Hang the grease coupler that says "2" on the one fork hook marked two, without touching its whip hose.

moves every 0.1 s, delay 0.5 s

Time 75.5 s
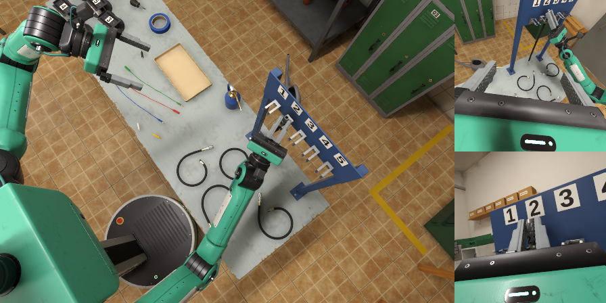C577 R545681315545443569585503448015e479751202 L450657340585552489493489401110e337689367

R495499492
R490499485
R485499476
R480498468
R477497461
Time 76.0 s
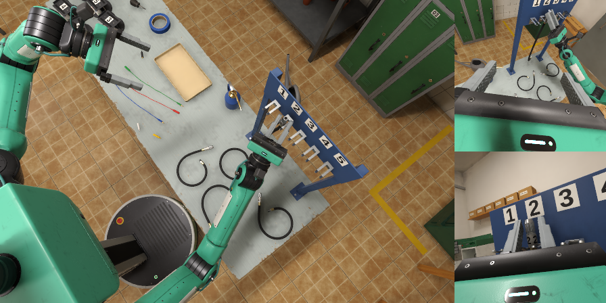C577 R545681315545444569585503448026e479751202 L450657340585552489493489401110e337689367

R477497461500500500529
R479498466
R484498474
R489498482
R494499489
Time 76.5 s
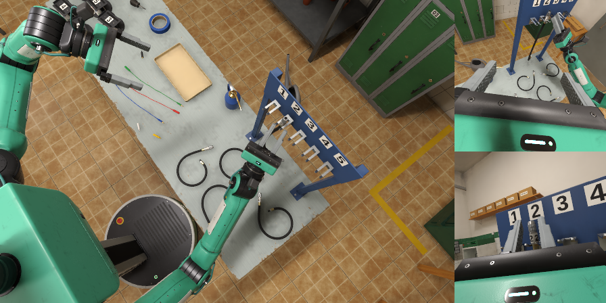C577 R538681305545444570585503448026e469758195 L450657340585552489493489401110e337689367

hold
hold
hold
hold
hold
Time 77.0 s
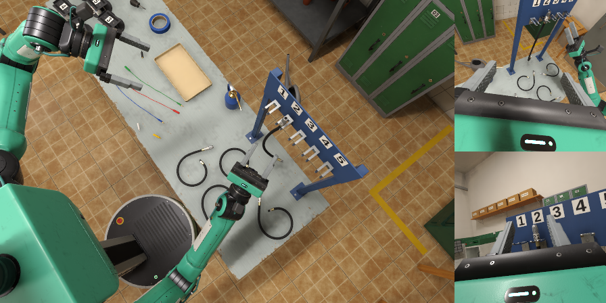C577 R530681291545444570585503448055e459763188 L450657340585552489493489401110e337689367

hold
hold
hold
hold
hold
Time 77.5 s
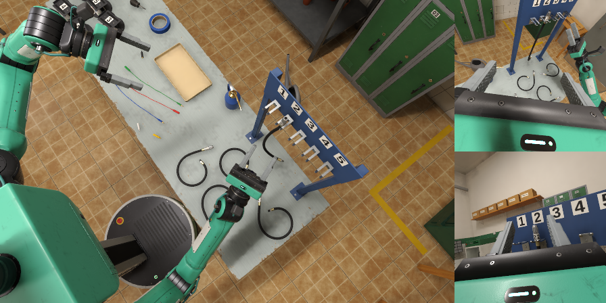C577 R529681291545444570585503448055e460763188 L450657340585552489493489401110e337689367

hold
hold
hold
hold
hold
